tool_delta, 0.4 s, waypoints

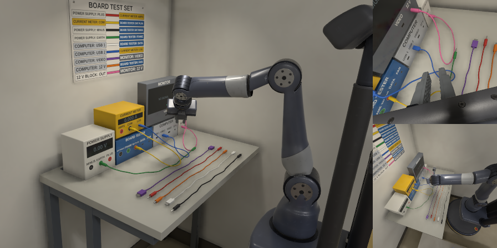R 0 395 1226, -2 74 67, 100 0 2, 17. Base. Camera 569, 2 32 95, 100 -6 0

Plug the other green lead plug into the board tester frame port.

R524546575479500523500 B500500500
